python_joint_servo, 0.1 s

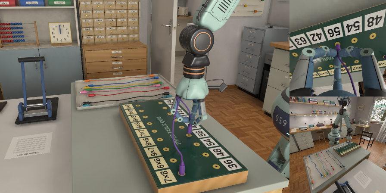R joints 0 31 110 0 33 -46, 458 -1 85, 0 0 -100, 70 72 0, 5, tips 0 -11 132, 9 6 132, -9 5 132. Torso joints 302. Base. Camera 765 611 436, -24 -90 -37, -97 26 0
arm.servo_j([0.002, 0.540, 1.928, 0.000, 0.567, -0.803])
arm.gripper.move(0.005)
arm.move_thumb(0.000, -0.011, 0.132)
arm.move_index(0.009, 0.006, 0.132)
arm.move_middle(-0.009, 0.005, 0.132)
torso.move(0.302)
base.move(0.000, 0.000, 0.000)

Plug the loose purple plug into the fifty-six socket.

arm.servo_j([0.002, 0.541, 1.928, 0.000, 0.566, -0.803])
arm.gripper.move(0.009)
arm.move_thumb(0.000, -0.012, 0.132)
arm.move_index(0.010, 0.006, 0.132)
arm.move_middle(-0.012, 0.007, 0.132)
